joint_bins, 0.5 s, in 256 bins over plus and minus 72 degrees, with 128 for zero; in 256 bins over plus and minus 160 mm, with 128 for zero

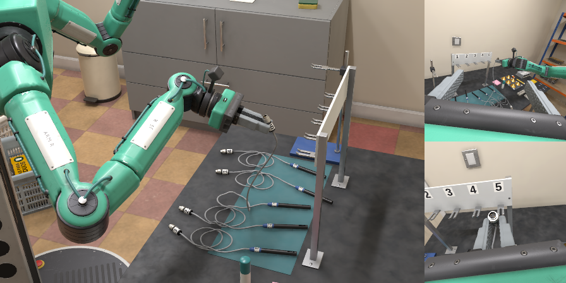R joints 29 59 -31 125 -2 -84 -111, 617 -435 350, 82 -48 -29, -50 -87 4, 15. L joints 38 30 -5 123 -82 69 -18, 520 131 530, 25 -97 -7, -97 -25 1, 110. Torso joints 759. Camera 272 -1490 1052, 17 81 -56, 97 -23 -4

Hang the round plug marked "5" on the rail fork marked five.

127 128 128 120 129 135 129 0 128 128 128 128 128 128 128 255 128
